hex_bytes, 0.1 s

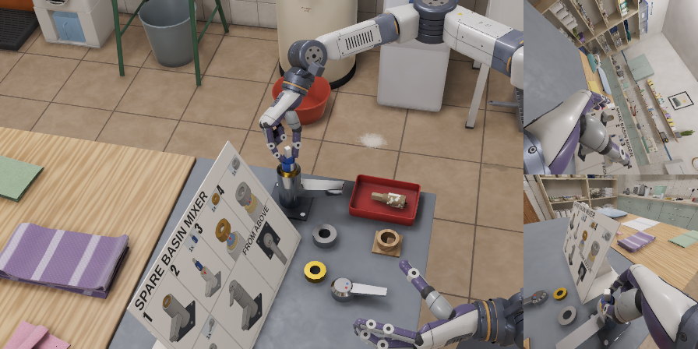R -21 1059 1044, 20 81 -55, -94 0 -34, 8, tips 15 31 124, 15 62 125, 6 45 63, -10 43 56, -22 42 51. L 122 882 559, -77 -15 62, 63 -18 75, 96, tips 15 12 123, 21 -106 124, 4 -106 125, -13 -107 122, -28 -104 102. Camera 1218, -5 73 68, 100 7 0

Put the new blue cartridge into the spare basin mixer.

7FB80380B84174B796FFF800800800800800800800800800800800800800800800800800800800800800000800800800800800800800800800800800800800800800
